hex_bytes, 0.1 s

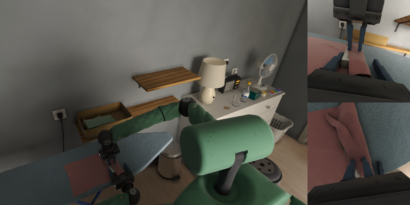R -213 956 828, 9 99 6, 86 -11 50, 22. L -177 979 802, -50 0 87, 87 0 50, 88. Base. Camera 975, 2 53 85, 100 -4 0

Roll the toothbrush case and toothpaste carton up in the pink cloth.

7F77E37FD800800800CD480080080080080080033C800800800
